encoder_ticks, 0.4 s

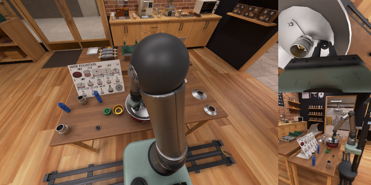R joints -48 15 -34 137 16 32 143, 356 97 98, -1 0 -100, -62 79 1, 25. Torso joints 442. Base. Camera 8 138 708, 63 -10 -77, -16 -99 0
1504,2221,1667,3610,2232,2409,3675,25,442,0,0,2048

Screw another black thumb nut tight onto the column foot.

1499,2222,1663,3606,2223,2414,3681,35,442,0,0,2048
